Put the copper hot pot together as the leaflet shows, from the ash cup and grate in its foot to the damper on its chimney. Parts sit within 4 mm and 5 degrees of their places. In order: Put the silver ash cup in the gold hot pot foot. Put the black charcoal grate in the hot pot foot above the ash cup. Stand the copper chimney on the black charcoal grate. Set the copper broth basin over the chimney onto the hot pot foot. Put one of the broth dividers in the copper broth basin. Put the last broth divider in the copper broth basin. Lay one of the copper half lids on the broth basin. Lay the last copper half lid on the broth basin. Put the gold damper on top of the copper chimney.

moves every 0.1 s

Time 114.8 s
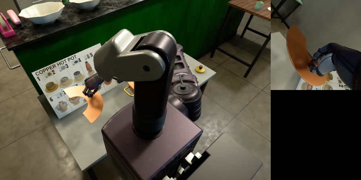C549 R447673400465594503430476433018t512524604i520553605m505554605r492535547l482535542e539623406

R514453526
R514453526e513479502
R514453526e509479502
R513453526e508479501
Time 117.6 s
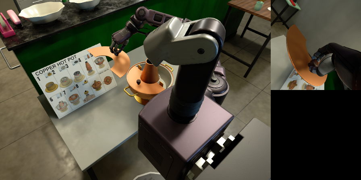C549 R481636432466594502429476433018t512524604i520553605m505554605r492535547l482535542e569606418

B486442500
B486440499
B485440499
B485440499
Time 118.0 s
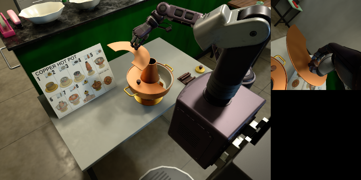C549 R505636444466594502429476434018t512524604i520553605m505554605r492535547l482535542e592606430

B486442500
B487445500
B488449500
B489454500
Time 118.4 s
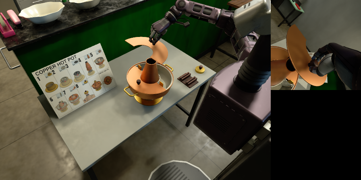C549 R527636454466594502429476434018t512524604i520553605m505554605r492535547l482535542e614606440

B490461500
B492468499
B494476499
B496483500
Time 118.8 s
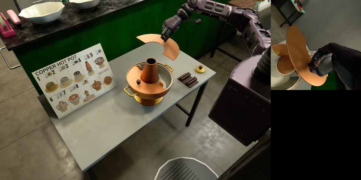C549 R541636461466594503429476434018t512524604i520553605m505554605r492535547l482535542e628606446

hold
hold
hold
hold
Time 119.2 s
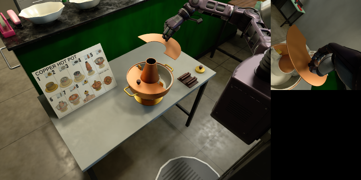C549 R542636461466594503429476433018t512524604i520553605m505554605r492535547l482535542e629606447

hold
hold
hold
hold
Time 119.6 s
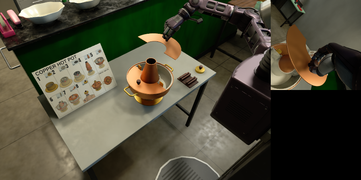C549 R542636462466594502429476434018t512524604i520553605m505554605r492535547l482535542e630606447

R499509498
R500521499
R500537499
R499547500t503516495r499501500
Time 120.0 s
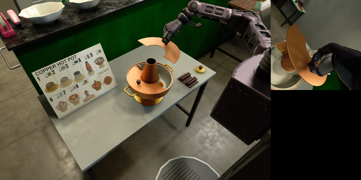C549 R542645462466594502429476434018t512524604i520553605m505554605r492535547l482535542e630610447

R499554500e496522499
R499555499500499500500
R499555499
R499553499
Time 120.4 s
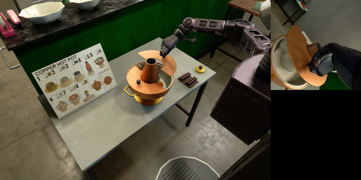C549 R542667462466594502430476433018t513524604i520553605m505554605r491536547l482535542e627620446

R499542499
R499529499
R500514499
hold
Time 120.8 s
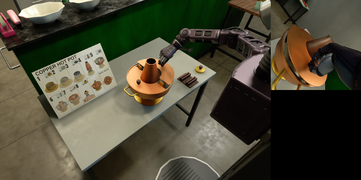C549 R541681462466594502430476433018t513524604i520553605m505554605r491536547l482535542e624628445

R500499498
hold
hold
R499501497501501501500
